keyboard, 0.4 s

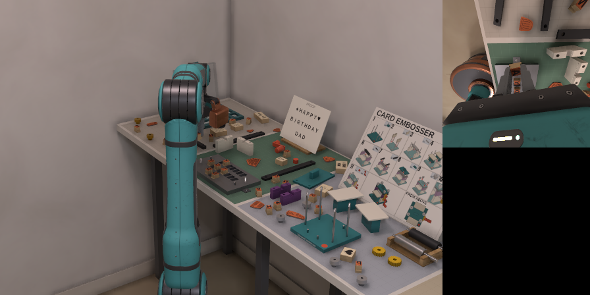R -80 1000 2322, 0 100 1, 68 0 73, 19. Camera 1904, 0 41 91, 100 0 0

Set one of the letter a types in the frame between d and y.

> d42 f34 s59 e8 x19
